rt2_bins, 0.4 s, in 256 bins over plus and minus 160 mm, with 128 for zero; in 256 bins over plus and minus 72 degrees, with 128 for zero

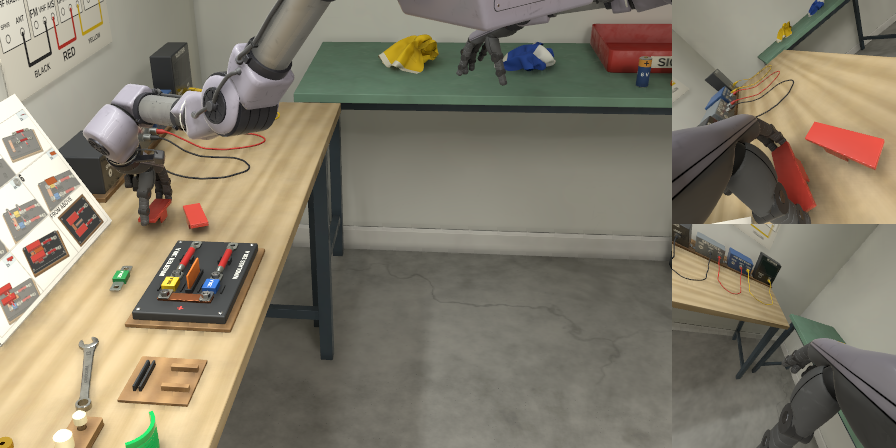R 408 -474 183, 0 0 -100, 100 0 0, 96, tips 15 -12 123, 26 105 124, 5 106 125, -16 106 122, -40 102 103. L 588 280 36, 0 0 -100, -66 75 0, 88, tips 14 3 124, 25 -99 125, 5 -99 125, -12 -41 58, -27 -39 53. Base. Camera -723 882 704, 69 -56 -46, -64 -77 -3

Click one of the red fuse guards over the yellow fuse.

0 128 128 128 128 128 128 0 128 128 128 128 128 128 128 128 128 128 128 128 128 128 128 93 144 174 128 129 129 62 128 128 128 128 128 128 128 128 128 128 127 126 128 127 127 128 128 128
